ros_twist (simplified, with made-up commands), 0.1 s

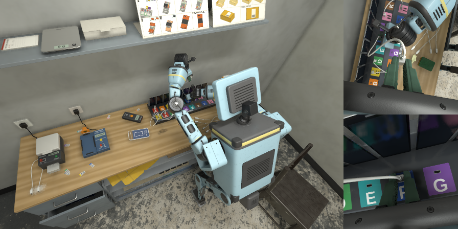R 701 9 859, 55 1 -83, 0 -100 -1, 13. L 597 106 1207, 0 -42 -91, -100 0 0, 10. Base. Camera -238 676 2036, 54 -30 -78, -40 -91 6

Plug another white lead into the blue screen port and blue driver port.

right_twist: {linear: {x: -0.001, y: -0.001, z: -0.007}, angular: {x: 0.00, y: 0.00, z: 0.00}}
right_gripper: {position: 0.000}
left_twist: {linear: {x: 0.000, y: 0.000, z: 0.000}, angular: {x: 0.00, y: 0.00, z: 0.00}}
left_gripper: {position: 0.000}
cmd_vel: {linear: {x: 0.000, y: 0.000}, angular: {z: 0.00}}
